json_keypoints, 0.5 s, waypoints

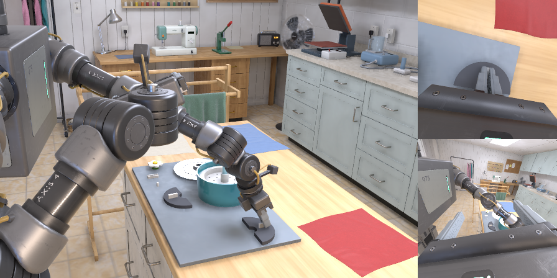R 378 -222 500, -4 100 -7, 93 6 36, 110. L 710 14 42, 40 8 -91, 21 -98 0, 5. Base. Camera 372 -1037 713, 15 92 -36, 99 -15 2
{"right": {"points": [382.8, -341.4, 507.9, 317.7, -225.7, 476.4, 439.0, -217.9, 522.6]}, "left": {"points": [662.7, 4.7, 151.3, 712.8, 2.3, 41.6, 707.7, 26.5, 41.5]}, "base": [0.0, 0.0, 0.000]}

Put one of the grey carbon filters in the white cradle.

{"right": {"points": [382.7, -341.2, 508.0, 317.6, -225.4, 476.6, 438.9, -217.7, 522.8]}, "left": {"points": [663.1, 14.6, 222.6, 712.0, 14.2, 112.5, 708.0, 33.8, 112.5]}, "base": [-0.2, 0.0, 0.000]}
